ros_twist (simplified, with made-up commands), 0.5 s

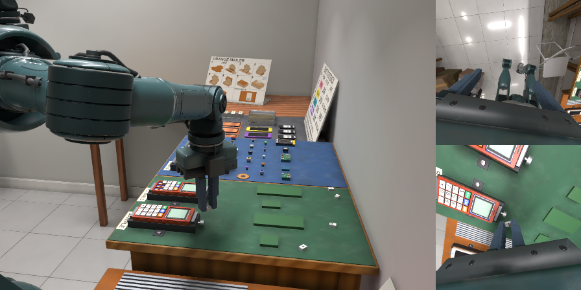R 231 -494 59, 1 0 -100, 83 -55 1, 12. L 313 162 269, 0 0 -100, 0 -100 0, 110. Base. Camera -349 -828 428, 83 44 -34, 47 -88 0

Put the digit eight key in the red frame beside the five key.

right_twist: {linear: {x: 0.110, y: 0.245, z: 0.003}, angular: {x: 0.00, y: 0.00, z: 1.38}}
right_gripper: {position: 0.010}
left_twist: {linear: {x: 0.000, y: 0.000, z: 0.000}, angular: {x: 0.00, y: 0.00, z: 0.00}}
left_gripper: {position: 0.110}
cmd_vel: {linear: {x: 0.000, y: 0.000}, angular: {z: 0.000}}
